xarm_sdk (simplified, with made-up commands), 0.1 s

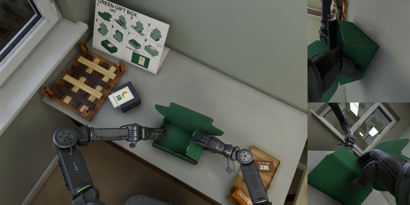R 493 -108 87, 9 69 -72, 6 72 69, 69, tips 12 -1 105, 18 81 105, 3 79 105, -10 80 102, -23 81 90. L 508 103 24, 57 -2 -82, 7 100 3, 4, tips 10 -31 103, 17 -48 104, 3 -48 104, -10 -49 101, -23 -48 92. Base. Camera 154 18 1316, 36 12 -93, 31 -95 0
right.set_servo_cartesian([493.0, -107.7, 86.8, 136.2, 1.0, 173.9])
right.set_gripper_position(730)
right.move_thumb(12.1, -1.4, 104.6)
right.move_index(17.7, 81.2, 105.0)
right.move_middle(3.1, 79.5, 105.1)
right.move_ring(-10.2, 79.6, 101.8)
right.move_little(-23.0, 80.6, 89.5)
left.set_servo_cartesian([507.7, 103.1, 23.6, 178.1, 35.0, 174.7])
left.set_gripper_position(42)
left.move_thumb(10.1, -31.3, 103.3)
left.move_index(16.8, -47.5, 104.1)
left.move_middle(2.9, -48.2, 104.1)
left.move_ring(-10.2, -48.9, 101.2)
left.move_little(-23.3, -47.7, 91.7)
base.move(0.0, 0.0, 0.0)

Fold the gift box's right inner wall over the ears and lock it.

right.set_servo_cartesian([492.5, -101.7, 78.5, 147.9, 4.9, 173.7])
right.set_gripper_position(587)
right.move_thumb(13.2, 11.1, 105.1)
right.move_index(17.7, 74.4, 106.0)
right.move_middle(3.1, 76.0, 105.1)
right.move_ring(-10.2, 78.3, 102.4)
right.move_little(-22.9, 78.8, 90.1)
left.set_servo_cartesian([509.1, 103.4, 21.0, 178.3, 35.4, 174.8])
left.set_gripper_position(0)
left.move_thumb(14.4, -58.3, 90.0)
left.move_index(16.6, -34.6, 98.7)
left.move_middle(3.5, -41.5, 101.0)
left.move_ring(-10.1, -47.1, 100.5)
left.move_little(-22.7, -45.4, 91.0)
base.move(0.0, 0.1, 0.0)
